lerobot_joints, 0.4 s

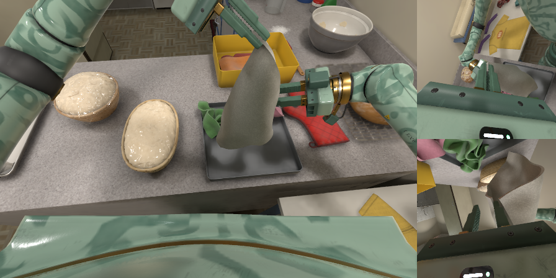R joints 22 53 -21 114 128 -68 -36, 424 -164 213, 20 91 -37, -98 21 -1, 30. L joints 78 15 -51 95 143 -94 108, 371 -75 396, -39 -77 -51, -20 61 -77, 3. Torso joints 429. Base. Head 0 60. Camera 105 0 549, 50 0 -87, 0 -100 0
{"right_j1.pos": 22.2, "right_j2.pos": 52.6, "right_j3.pos": -21.0, "right_j4.pos": 113.6, "right_j5.pos": 127.7, "right_j6.pos": -67.7, "right_j7.pos": -36.1, "right_grip.pos": 27, "left_j1.pos": 78.0, "left_j2.pos": 15.5, "left_j3.pos": -51.5, "left_j4.pos": 95.3, "left_j5.pos": 143.3, "left_j6.pos": -94.0, "left_j7.pos": 107.7, "left_grip.pos": 3, "t1.pos": 428.8, "forward.pos": 0.0, "left.pos": 0.0, "turn_left.pos": 0.0, "pan.pos": 0.1, "tilt.pos": 60.1}

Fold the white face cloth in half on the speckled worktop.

{"right_j1.pos": 22.2, "right_j2.pos": 52.6, "right_j3.pos": -21.0, "right_j4.pos": 113.6, "right_j5.pos": 127.7, "right_j6.pos": -67.7, "right_j7.pos": -36.1, "right_grip.pos": 27, "left_j1.pos": 78.0, "left_j2.pos": 15.5, "left_j3.pos": -51.5, "left_j4.pos": 95.3, "left_j5.pos": 143.3, "left_j6.pos": -94.0, "left_j7.pos": 107.6, "left_grip.pos": 5, "t1.pos": 428.8, "forward.pos": 0.0, "left.pos": -0.2, "turn_left.pos": 0.0, "pan.pos": 0.1, "tilt.pos": 60.1}
